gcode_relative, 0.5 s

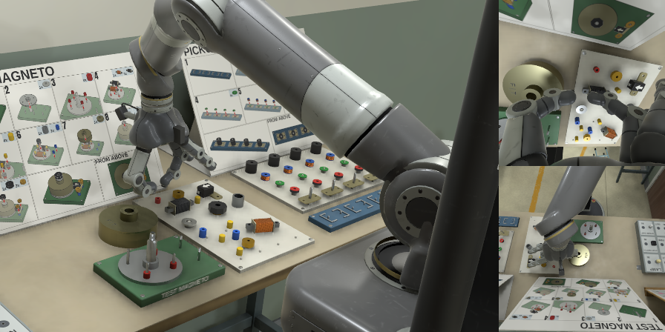R 714 -102 57, 0 -11 -99, 13 -99 11, 18, tips 0 -22 157, 30 125 157, 0 19 160, -30 125 157. Camera -412 871 778, 62 -68 -40, -70 -71 11

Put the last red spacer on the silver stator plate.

G91 G1 X31.7 Y-28.3 Z-23.3 A-0.6 B-0.2 C6.5 S17.6
